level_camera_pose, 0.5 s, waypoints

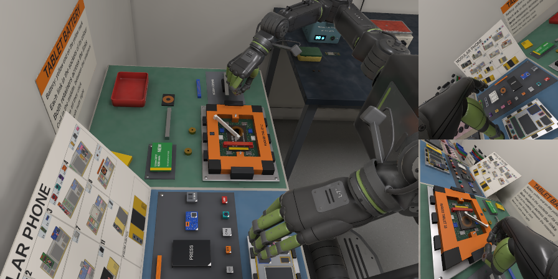R 135 639 801, -12 99 -11, -71 -16 -69, 0, tips 17 38 105, 19 55 107, 6 43 73, -10 40 64, -22 39 58. L 161 462 246, 0 100 0, 100 0 3, 96, tips 15 12 123, 21 -106 124, 4 -106 125, -13 -107 122, -28 -104 102. Base. Camera 710, 5 73 69, 100 -7 0
R534660450488599489429484431000t500500500i500500500m500500500r500500500l500500500 L540615312500600500600500503096t500500500i500500500m500500500r500500500l500500500 B500500500

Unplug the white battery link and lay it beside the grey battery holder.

R525663427491599509427500431007t500493502i498508501m500500501r500500501l500500501 L540616311500600500600500503096
